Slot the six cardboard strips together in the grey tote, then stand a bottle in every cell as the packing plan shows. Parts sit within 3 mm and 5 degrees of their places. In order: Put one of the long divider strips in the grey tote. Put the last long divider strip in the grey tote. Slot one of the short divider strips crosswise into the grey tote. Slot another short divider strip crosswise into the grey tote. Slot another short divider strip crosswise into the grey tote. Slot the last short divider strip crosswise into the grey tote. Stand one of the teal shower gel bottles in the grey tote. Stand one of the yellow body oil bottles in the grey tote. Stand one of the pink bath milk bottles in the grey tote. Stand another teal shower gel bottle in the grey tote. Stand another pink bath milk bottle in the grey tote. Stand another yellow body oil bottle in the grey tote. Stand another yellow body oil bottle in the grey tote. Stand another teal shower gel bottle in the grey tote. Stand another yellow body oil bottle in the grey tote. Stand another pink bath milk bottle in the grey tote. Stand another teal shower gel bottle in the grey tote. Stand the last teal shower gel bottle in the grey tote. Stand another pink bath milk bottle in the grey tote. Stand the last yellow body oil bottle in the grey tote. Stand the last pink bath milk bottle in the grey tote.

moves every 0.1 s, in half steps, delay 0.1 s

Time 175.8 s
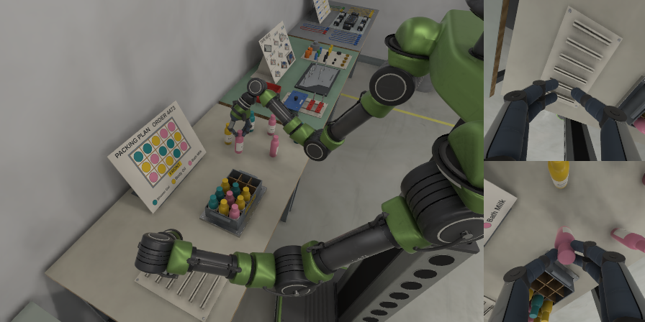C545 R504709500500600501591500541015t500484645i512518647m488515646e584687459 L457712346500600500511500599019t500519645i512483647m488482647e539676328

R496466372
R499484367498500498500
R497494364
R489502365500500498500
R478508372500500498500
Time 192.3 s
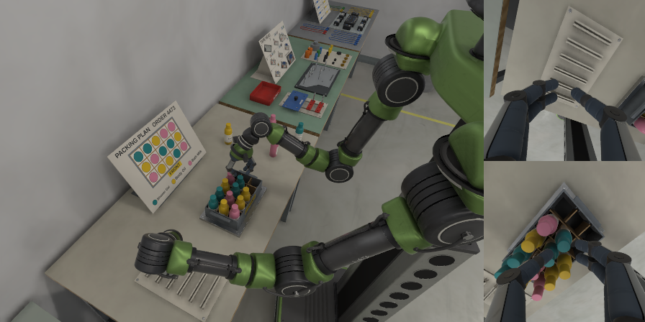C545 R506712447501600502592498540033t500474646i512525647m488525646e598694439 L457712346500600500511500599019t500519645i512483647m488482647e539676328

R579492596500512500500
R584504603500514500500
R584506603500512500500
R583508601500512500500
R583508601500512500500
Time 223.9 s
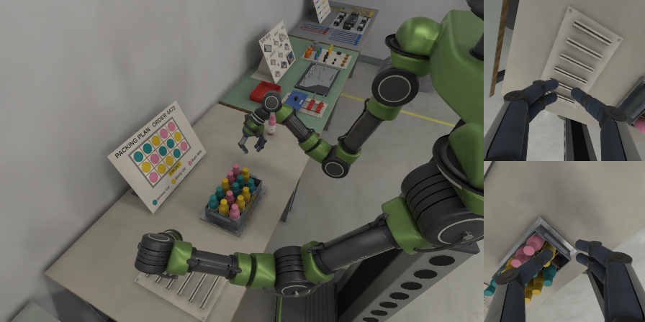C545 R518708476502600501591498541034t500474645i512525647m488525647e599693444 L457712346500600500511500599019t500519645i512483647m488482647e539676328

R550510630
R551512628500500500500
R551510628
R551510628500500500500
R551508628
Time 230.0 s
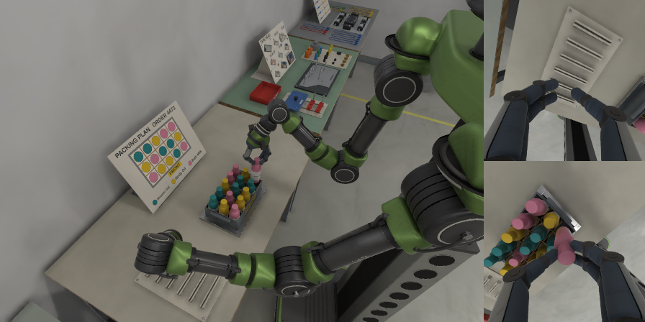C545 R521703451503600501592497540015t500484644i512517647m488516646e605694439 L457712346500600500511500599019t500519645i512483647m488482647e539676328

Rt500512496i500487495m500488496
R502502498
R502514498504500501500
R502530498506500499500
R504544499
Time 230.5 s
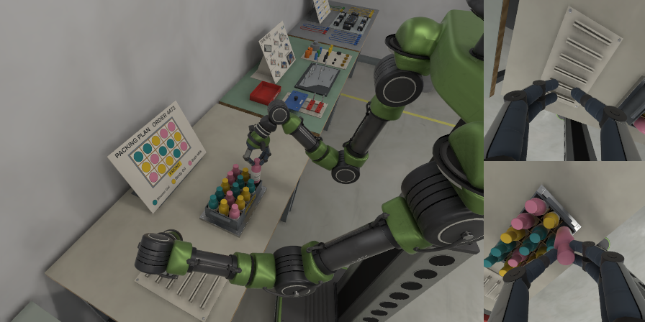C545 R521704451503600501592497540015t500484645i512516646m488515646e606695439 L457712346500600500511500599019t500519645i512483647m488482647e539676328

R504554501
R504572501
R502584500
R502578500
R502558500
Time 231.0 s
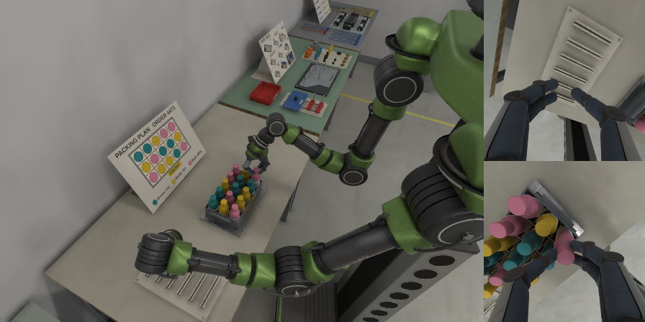C545 R521719451504600503592495540015t500483645i512516646m488515646e613695437 L457712346500600500511500599019t500519645i512483647m488482647e539676328

R502532500
hold
hold
hold
hold
Rt500507498i500494498m500495498
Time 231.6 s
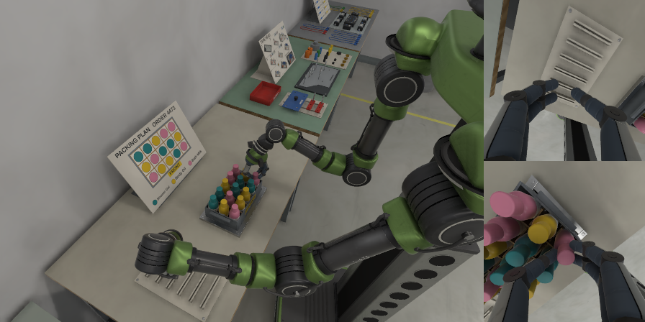C545 R521724451503600503592496540015t500484645i512516646m488515646e616695436 L457712346500600500511500599019t500519645i512483647m488482647e539676328

Rt500499500i500499500m500499500
Rt500498500i500501500m500501500
Rt500497500i500502500m500502500
Rt500497500i500504500m500504500
Rt500495500i500506500m500507500
hold
Rm500503500
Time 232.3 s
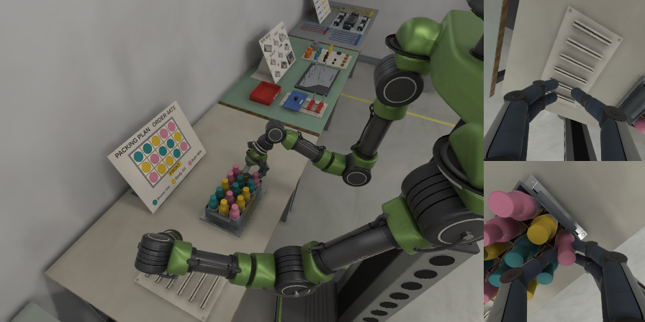C545 R521725451503600503592496540025t500479645i512521647m488520647e616695436 L457712346500600500511500599019t500519645i512483647m488482647e539676328

Rm500501500
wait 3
R502486500
R502458500
R506426501
R511398506
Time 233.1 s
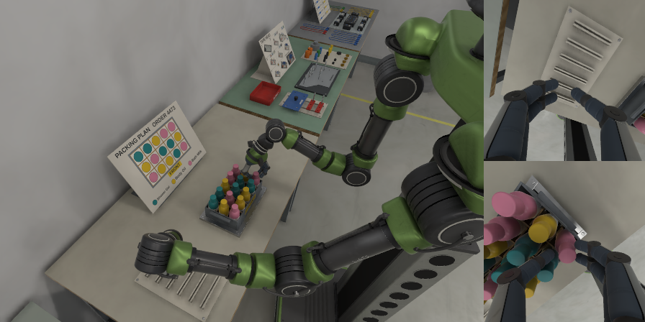C545 R521723451503600503592496540030t500476645i512524647m488523647e615695436 L457712346500600500511500599019t500519645i512483647m488482647e539676328

R532400517
R563420537
R582448546
R582470546
R562482533
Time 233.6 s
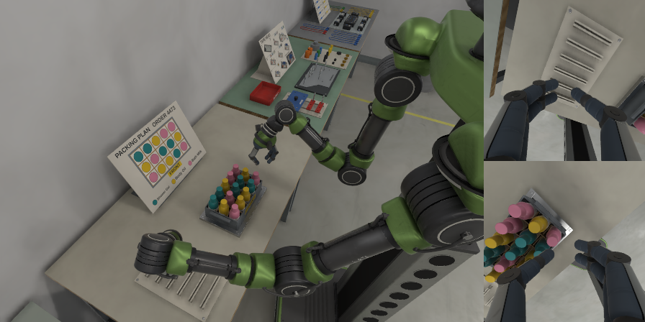C545 R530705456503600503592496540030t500476645i512524647m488523647e613695437 L457712346500600500511500599019t500519645i512483647m488482647e539676328

R534492519
hold
hold
R502500500
hold
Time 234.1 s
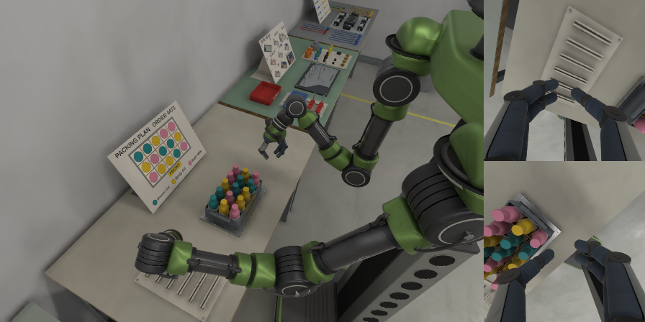C545 R537702460503600503592496540030t500476645i512524647m488523647e616695435 L457712346500600500511500599019t500519645i512483647m488482647e539676328

hold
hold
hold
R502500500
hold
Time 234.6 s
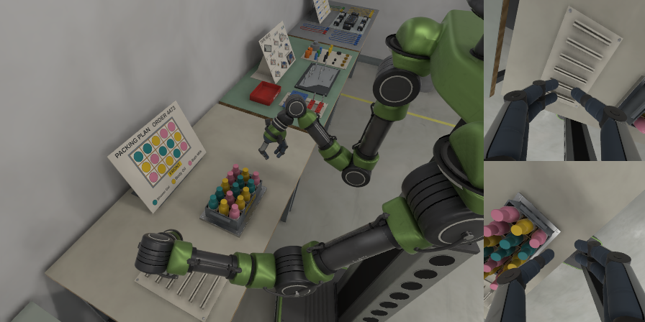C545 R537702460503600503592496540030t500476645i512524647m488523647e616695435 L457712346500600500511500599019t500519645i512483647m488482647e539676328

hold
hold
hold
hold
hold
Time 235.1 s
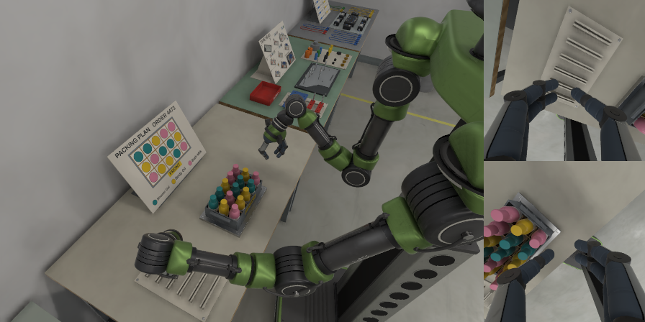C545 R537702460503600503592496540030t500476645i512524647m488523647e616695435 L457712346500600500511500599019t500519645i512483647m488482647e539676328

done
